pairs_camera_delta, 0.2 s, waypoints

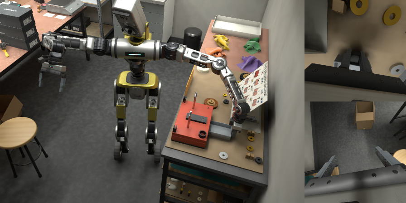R -523 -74 1361, -21 97 15, -95 -23 21, 110. L 489 194 1584, -3 74 67, -30 64 -71, 23. Base. Camera 1232, 3 -74 -67

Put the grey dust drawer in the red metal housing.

R: position x=+0 y=+0 z=+0 | L: position x=-2 y=-1 z=+0 rotation rx=+0.1 ry=-0.1 rz=+0.2 grip=-10 | base forward=+0 left=+0 turn_left=+0.0
